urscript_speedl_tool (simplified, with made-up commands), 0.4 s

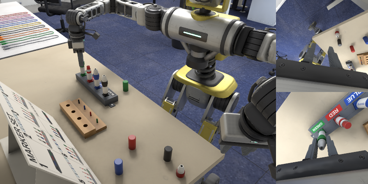R -264 501 962, -1 100 0, 19 0 -98, 24. L 218 391 343, 4 92 38, -99 0 11, 35. Base. Camera 601, 0 57 82, 100 -1 0

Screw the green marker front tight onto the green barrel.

right: speedl(in_tool([0.001, 0.000, 0.001, 0.00, 0.00, 2.08]), a=5)
right: rq_move(213)
left: speedl(in_tool([0.000, 0.000, 0.000, 0.00, 0.00, 0.00]), a=5)
left: rq_move(173)
set_base([0.000, 0.000, 0.000])
